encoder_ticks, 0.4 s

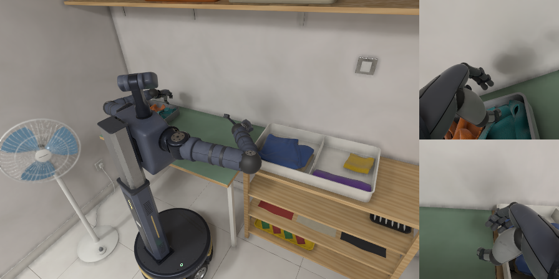R joints 96 76 -107 127 40 -31 93, 518 -201 972, 22 55 -80, 97 -8 21, 44, tips 15 17 124, 21 76 126, 4 76 125, -13 77 122, -28 78 109. L joints 9 75 -14 98 31 -45 59, 571 556 904, 34 10 -93, -82 -44 -35, 47, tips 15 -16 124, 24 -77 125, 6 -78 125, -10 -41 66, -22 -39 59. Torso joints 648. Base. Camera -464 -1028 1880, 53 60 -60, 70 -71 -9
3141,2911,827,3498,2505,1696,3111,44,15,17,124,21,76,126,4,76,125,-13,77,122,-28,78,109,2156,2903,1891,3159,2404,1536,2722,47,15,-16,124,24,-77,125,6,-78,125,-10,-41,66,-22,-39,59,648,0,0,2048

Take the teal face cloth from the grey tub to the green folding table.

3144,2911,827,3498,2509,1695,3108,44,15,17,125,21,76,126,4,76,126,-13,76,122,-28,78,109,2131,2786,2087,3106,2591,1400,2351,47,15,-16,124,24,-77,125,6,-78,125,-10,-41,65,-21,-39,59,647,0,0,2048
